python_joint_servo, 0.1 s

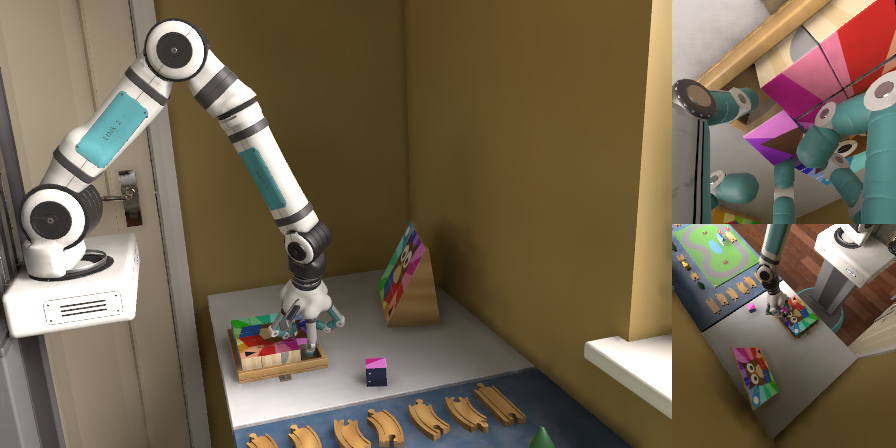R joints 10 36 121 41 35 -135, 484 22 53, -1 38 -93, 1 93 38, 48, tips 0 -45 147, 26 -8 108, 15 21 147, -15 21 146, -25 -8 108. Torso joints 632. Base. Camera 258 -1185 631, 24 93 -27, 96 -26 -6
arm.servo_j([0.170, 0.623, 2.114, 0.709, 0.607, -2.361])
arm.gripper.move(0.048)
arm.move_thumb(0.000, -0.045, 0.147)
arm.move_index(0.026, -0.008, 0.108)
arm.move_middle(0.015, 0.021, 0.147)
arm.move_ring(-0.015, 0.021, 0.146)
arm.move_little(-0.025, -0.008, 0.108)
torso.move(0.632)
base.move(0.000, 0.000, 0.000)

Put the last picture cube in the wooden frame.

arm.servo_j([0.158, 0.617, 2.118, 0.712, 0.606, -2.350])
arm.gripper.move(0.047)
arm.move_middle(0.015, 0.020, 0.147)
